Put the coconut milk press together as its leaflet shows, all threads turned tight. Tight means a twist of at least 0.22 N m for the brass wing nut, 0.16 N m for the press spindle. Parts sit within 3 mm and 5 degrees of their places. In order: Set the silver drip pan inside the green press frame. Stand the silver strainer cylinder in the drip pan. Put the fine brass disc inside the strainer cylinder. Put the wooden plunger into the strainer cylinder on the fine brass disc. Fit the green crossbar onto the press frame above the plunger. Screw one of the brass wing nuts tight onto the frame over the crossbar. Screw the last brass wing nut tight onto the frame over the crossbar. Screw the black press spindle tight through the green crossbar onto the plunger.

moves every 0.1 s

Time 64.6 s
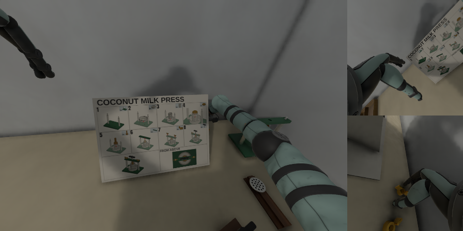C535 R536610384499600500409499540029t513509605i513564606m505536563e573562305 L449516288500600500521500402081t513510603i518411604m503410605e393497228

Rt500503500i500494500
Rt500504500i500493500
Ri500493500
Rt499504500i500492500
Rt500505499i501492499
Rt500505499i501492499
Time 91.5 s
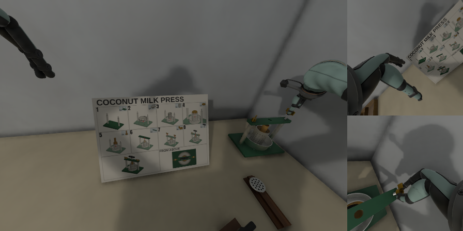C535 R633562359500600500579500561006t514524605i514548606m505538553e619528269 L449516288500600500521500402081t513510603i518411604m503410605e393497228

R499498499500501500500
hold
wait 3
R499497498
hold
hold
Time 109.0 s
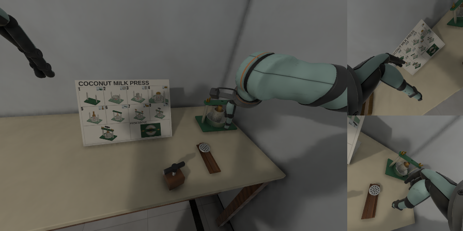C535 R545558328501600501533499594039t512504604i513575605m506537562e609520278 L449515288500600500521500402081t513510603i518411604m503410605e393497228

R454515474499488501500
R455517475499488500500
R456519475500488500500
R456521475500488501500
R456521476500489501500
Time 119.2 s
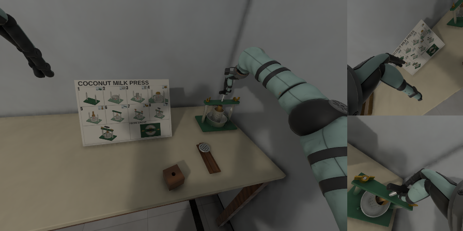C535 R571558395500600500506500600006t511527604i513553606m506538552e581534301 L449515287500600500521500402081t513510603i518411604m503410605e393497228

R497498502t501506498i501492498
R498498503t500501500i499501500
R501500502t500501499i499503500
R507501498t501502499i500505500
R512501494500500501500t501502499i500505500
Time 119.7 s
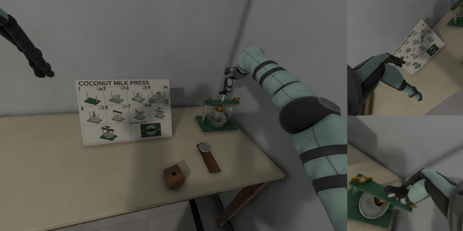C535 R573559397501600500505500600013t510521604i513554605m506538552e578534303 L449515288500600500521500402081t513510603i518411604m503410605e394497228

R515499485t501499499i500507500m500500502
R514498475t501491501i500511500m500499505
R505498463t501486501i500515499m500498506
R491498458t501482501i500519498m499499506
R477499466t501481500i501521497m499500505
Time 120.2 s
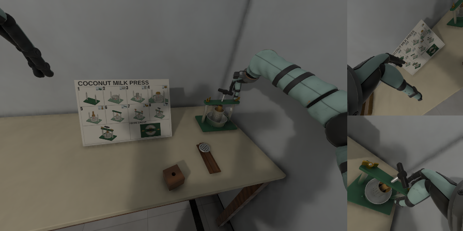C535 R575559383500600501506499600034t512510605i512576605m506536558e600535292 L449515287500600500520500402081t513510603i518411604m503410605e393497228

R467499480t501487500i501516498
R466499500
R473498517m500500501
R490498528i502500500
R507499530i502499500
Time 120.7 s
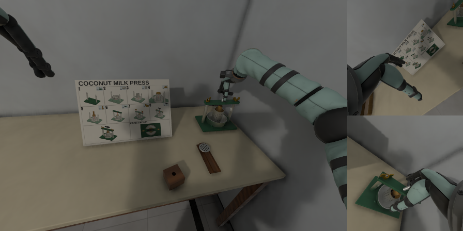C535 R563559384499600499506501600053t513497605i513589604m505536562e592535297 L449515288500600500521500402081t513510603i518411604m503410605e393497228

R523499519i501498500
R532499505i500498500
R532498489i499497501e520499490
R524498475i499496501
R508498467i498495501
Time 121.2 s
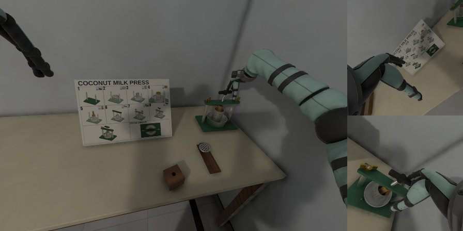C535 R575559388499600500505500600052t513497605i515587604m505536562e597534294 L449515287500600500521500402081t513510603i518411604m503410605e393497228

R492498467i498494501
R477499477i498494501
R467499490i499495501
R467499508i500496501
R475499523
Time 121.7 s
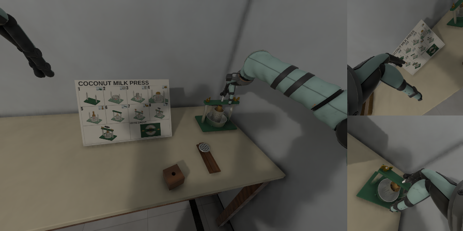C535 R565559379500600500506500600049t513497605i511580605m505536562e599534293 L449515288500600500521500402081t513510603i518411604m503410605e393497229

R492499530
R509499529i502501500
R524499519i501502500
R533499506i501504500
R532499489
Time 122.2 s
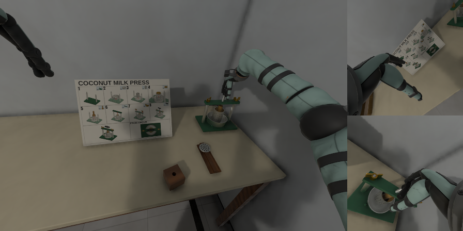C535 R571560391499600499505501600049t513497605i514580606m505536562e589535298 L449515287500600500521500402081t513510603i518411604m503410605e394497228

R524498474i499503500
R508498467
R491499467500500500500i498498500e524496482
R475499477i499496500e507494493
R466498492i500496500
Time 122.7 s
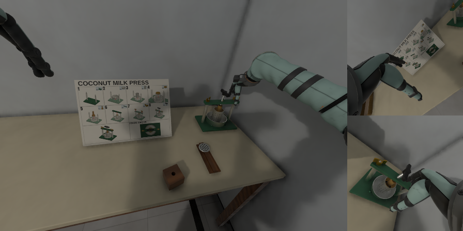C535 R572560378500600501506499600050t513497605i512583605m505536562e603534289 L449515288500600500521500402081t513510603i518411604m503410605e393497228

R468498510
R477500523
R493499530
R510499529
R525499518i501503499
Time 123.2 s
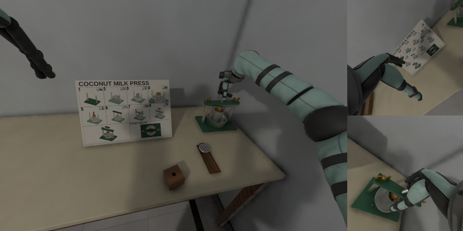C535 R564561388499600499505501600048t513497605i512579606m505536562e589535299 L449516288500600500521500402081t513510603i518411604m503410605e393497228

R533499504
R531499487i500504499
R523498474
R507498467i499500500
R490498467i498498501
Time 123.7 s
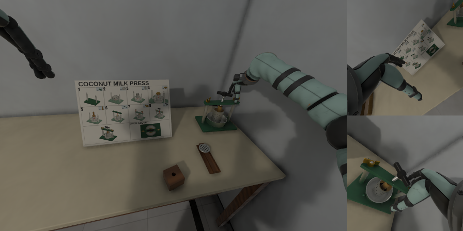C535 R577561385500600500505500600052t513497605i514585604m505536562e601536292 L449516288500600500521500402081t513510603i518411604m503410605e393497228

R475499479i499496501
R468499492
R478499499i501496501
hold
R499498498
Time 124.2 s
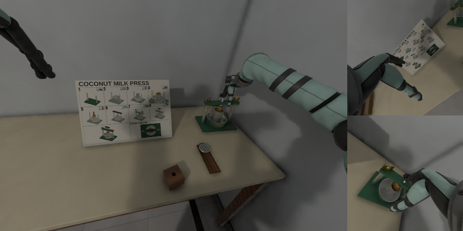C535 R567561378500600500506500600049t513497605i512581605m505536562e602535291 L449516288500600500521500402081t513510603i518411604m503410605e393497228

Ri501499501
R499498500i501500501
R491498511i500501500
R485498523
R494499530
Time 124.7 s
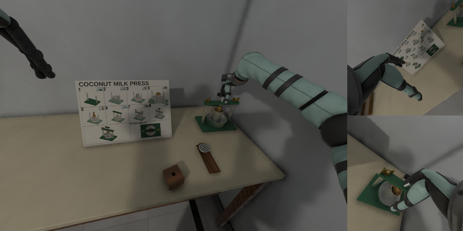C535 R563561383499600499505501600048t513497605i513579606m505536562e595536296 L449516288500600500521500402081t513510603i518411604m503410605e393497229

R509499529i500504499
R521499518
R526499507i500504499
R524498497
R518498490
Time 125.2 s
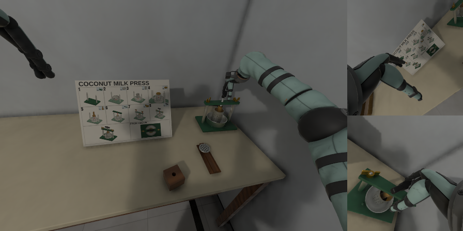C535 R572561392499600500505501600051t513497605i514583605m505536562e589537299 L449516288500600500521500402081t513510603i518411604m503410605e393497228

R512499489i499501499e514498492
R509499489i498498500
R507498492i497495501
Ri496491502
Ri495489503
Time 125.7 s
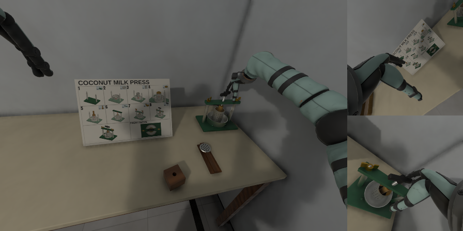C535 R576561388500600500504500600054t513497605i517590603m505536562e596535295 L449515287500600500521500402081t513510603i518411604m503410605e394497227

Ri495487503
Ri494485503
Ri494484503
Ri494483503
Ri494482503
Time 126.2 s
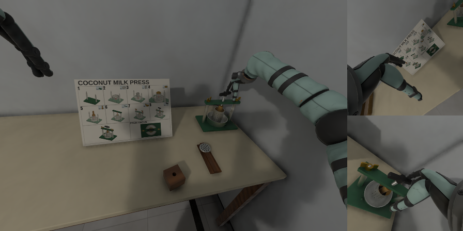C535 R576561388500600500504500600053t513497605i516588604m505536562e595535295 L449515287500600500521500402081t513510603i518411604m503410605e394497227

Ri494482502
Ri494481502
Rt500497500i494484503
R502498498
R500498500
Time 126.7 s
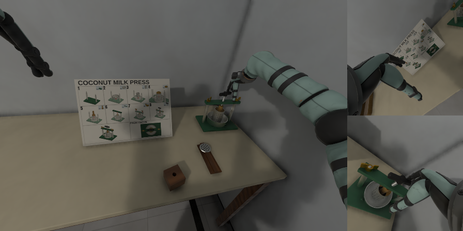C535 R576561388500600500504500600054t513495605i512587604m505536562e595535295 L449515287500600500521500402081t513510603i518411604m503410605e394496227

R499497501t500499500i496484503
R500493500
R500481497i499487502
R502469492i499490502
R504461479i500492501
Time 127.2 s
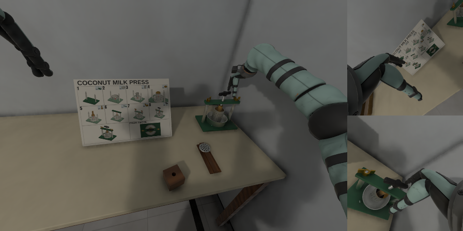C535 R575554389500600499505501600049t513493604i510574607m505536562e591532296 L449515287500600500521500402081t513510603i518411604m503410605e393497227

R505460467i501506499
R507465460i502512498
R508470457i502513498
R509474454
R508475454
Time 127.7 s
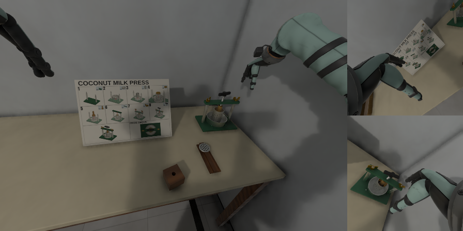C535 R579536369500600501506499600054t513493604i512583606m505536562e606526284 L449515288500600500521500402081t513510603i518411604m503410605e393497228

R507479459
R505485469
R502492483
hold
R499498499
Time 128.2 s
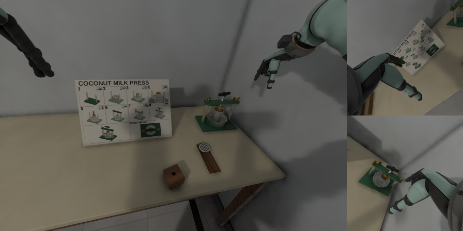C535 R582530356500600500506500600054t513493604i512583606m505536562e612524277 L449515288500600500521500402081t513510603i518411604m503410605e393497229

hold
hold
hold
hold
hold
